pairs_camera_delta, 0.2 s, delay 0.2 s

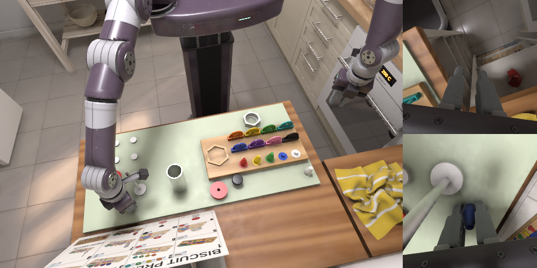R -227 221 763, 6 53 84, 65 62 -44, 20. L 458 -113 815, 4 42 90, 92 34 -20, 22. Base. Camera 776, -6 -53 -85

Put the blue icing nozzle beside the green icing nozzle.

R: position x=-4 y=-31 z=-50 grip=-4 | L: position x=+0 y=+0 z=+0 | base forward=+0 left=+0 turn_left=+0.0
